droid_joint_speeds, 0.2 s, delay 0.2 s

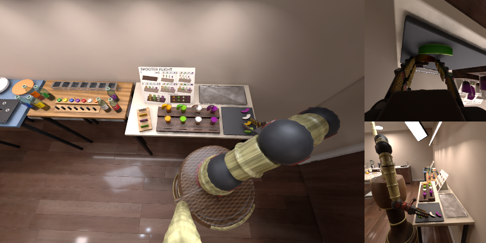R joints 86 31 70 65 88 51 7, 277 -487 38, 78 -7 -62, -2 99 -14, 60. Torso joints 424. Camera 29 161 1035, 41 -16 -90, -37 -93 0

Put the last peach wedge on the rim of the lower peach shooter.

[-0.01, -0.44, 0.07, 0.30, -0.04, 0.04, -0.12, 0.56, 0.000]
